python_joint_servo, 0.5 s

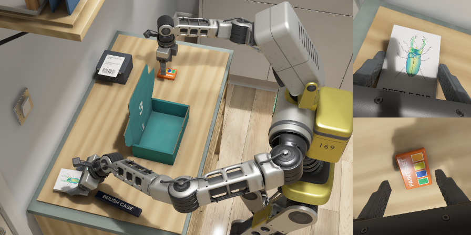R joints 70 37 -60 63 68 -98 21, 561 -308 69, 0 0 -100, -1 -100 0, 72. L joints 78 32 -96 55 57 -39 48, 714 283 36, 69 6 -72, 10 -100 1, 84. Torso joints 415. Base. Camera 146 1031 1452, 17 -61 -78, -96 -27 0
right.servo_j([1.230, 0.649, -1.050, 1.096, 1.190, -1.713, 0.359])
right.gripper.move(0.072)
left.servo_j([1.370, 0.557, -1.677, 0.956, 0.987, -0.673, 0.845])
left.gripper.move(0.084)
torso.move(0.415)
base.move(0.000, 0.000, 0.000)

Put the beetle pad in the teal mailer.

left.servo_j([1.469, 0.602, -1.677, 1.042, 1.043, -0.765, 0.816])
left.gripper.move(0.078)
